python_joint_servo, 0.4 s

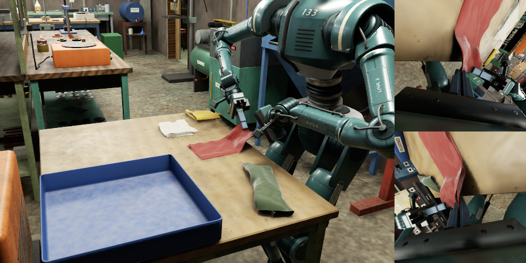R joints 29 72 -86 133 66 -17 64, 220 -102 47, 9 78 -62, -24 -58 -78, 3. L joints 28 46 -78 130 51 -42 85, 222 -12 55, -3 -76 -65, 22 -64 73, 3. Torso joints 435. Base. Camera 873 958 518, -37 -85 -37, -92 40 2
right.servo_j([0.508, 1.249, -1.502, 2.314, 1.157, -0.303, 1.123])
right.gripper.move(0.003)
left.servo_j([0.494, 0.801, -1.368, 2.268, 0.885, -0.733, 1.481])
left.gripper.move(0.003)
torso.move(0.435)
base.move(0.000, 0.000, 0.000)

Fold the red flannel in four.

right.servo_j([0.549, 1.211, -1.373, 2.355, 1.154, -0.542, 1.520])
left.servo_j([0.506, 0.763, -1.280, 2.284, 0.893, -0.876, 1.806])
